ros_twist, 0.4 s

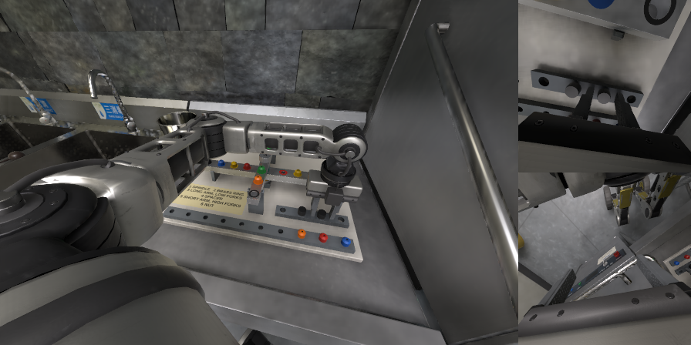R 210 -280 296, 0 0 -100, 0 100 0, 110. L 444 117 44, 0 0 -100, 47 -88 0, 38. Base. Head 40 38. Camera 106 56 414, 60 51 -62, 64 -77 0

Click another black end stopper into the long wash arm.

right_twist: {linear: {x: 0.000, y: 0.000, z: 0.000}, angular: {x: 0.00, y: 0.00, z: 0.00}}
right_gripper: {position: 0.110}
left_twist: {linear: {x: 0.000, y: 0.000, z: 0.007}, angular: {x: 0.00, y: 0.00, z: 0.00}}
left_gripper: {position: 0.000}
cmd_vel: {linear: {x: 0.000, y: 0.000}, angular: {z: 0.000}}
head: {pan: 0.00, tilt: 0.00}
